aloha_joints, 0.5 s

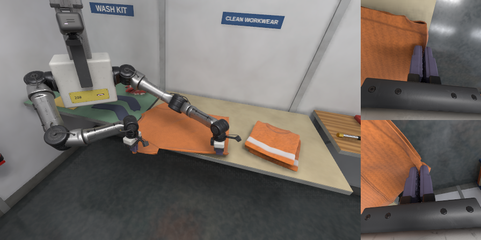R joints 64 -9 -82 83 63 -98 46, 407 179 843, 0 0 -100, 67 -74 0, 4. L joints 56 47 -31 45 46 -87 37, 604 626 847, 11 13 -99, 78 -62 0, 2. Torso joints 283. Base. Camera 1164 105 1555, -75 35 -57, 39 92 5
[0.970, 0.814, -0.545, 0.791, 0.796, -1.511, 0.640, 0.02, 1.122, -0.160, -1.437, 1.446, 1.101, -1.707, 0.809, 0.04, 0.283, 0.000, 0.000, 0.000]

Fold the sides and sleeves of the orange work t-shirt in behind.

[1.008, 0.757, -0.574, 0.748, 0.734, -1.431, 0.630, 0.00, 1.134, -0.135, -1.423, 1.409, 1.106, -1.692, 0.749, 0.06, 0.283, 0.000, 0.000, 0.000]
